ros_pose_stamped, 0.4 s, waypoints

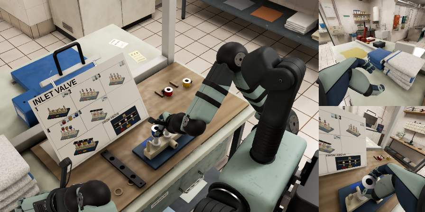R 442 -41 145, 45 21 -87, 44 -90 0, 29, tips 13 18 104, 20 59 105, 5 59 105, -9 36 47. L 481 440 268, 63 -31 -71, -45 -89 0, 44, tips 13 -11 104, 19 -67 105, 5 -68 105, -8 -33 56. Camera -71 648 1060, 43 -59 -68, -81 -59 0
right_pose: {position: {x: 0.4421, y: -0.0409, z: 0.1455}, orientation: {x: -0.942, y: -0.218, z: -0.250, w: 0.056}}
right_gripper: {position: 0.0289}
right_thumb: {thumb_x: 0.0129, thumb_y: 0.0179, thumb_z: 0.1042}
right_index: {index_x: 0.0198, index_y: 0.0594, index_z: 0.1053}
right_middle: {middle_x: 0.0050, middle_y: 0.0594, middle_z: 0.1053}
right_ring: {ring_x: -0.0088, ring_y: 0.0359, ring_z: 0.0473}
left_pose: {position: {x: 0.4812, y: 0.4398, z: 0.2683}, orientation: {x: 0.901, y: -0.214, z: 0.368, w: 0.087}}
left_gripper: {position: 0.0442}
left_thumb: {thumb_x: 0.0130, thumb_y: -0.0108, thumb_z: 0.1041}
left_index: {index_x: 0.0194, index_y: -0.0674, index_z: 0.1052}
left_middle: {middle_x: 0.0055, middle_y: -0.0677, middle_z: 0.1052}
left_ring: {ring_x: -0.0082, ring_y: -0.0335, ring_z: 0.0556}

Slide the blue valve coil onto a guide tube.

right_pose: {position: {x: 0.4428, y: -0.0404, z: 0.1231}, orientation: {x: -0.944, y: -0.217, z: -0.244, w: 0.044}}
right_gripper: {position: 0.0143}
right_thumb: {thumb_x: 0.0137, thumb_y: 0.0315, thumb_z: 0.1014}
right_index: {index_x: 0.0190, index_y: 0.0529, index_z: 0.1041}
right_middle: {middle_x: 0.0049, middle_y: 0.0517, middle_z: 0.1031}
right_ring: {ring_x: -0.0088, ring_y: 0.0355, ring_z: 0.0480}
left_pose: {position: {x: 0.4806, y: 0.4408, z: 0.2680}, orientation: {x: 0.901, y: -0.214, z: 0.368, w: 0.087}}
left_gripper: {position: 0.0443}
left_thumb: {thumb_x: 0.0133, thumb_y: -0.0103, thumb_z: 0.1041}
left_index: {index_x: 0.0194, index_y: -0.0673, index_z: 0.1052}
left_middle: {middle_x: 0.0055, middle_y: -0.0676, middle_z: 0.1052}
left_ring: {ring_x: -0.0082, ring_y: -0.0335, ring_z: 0.0557}
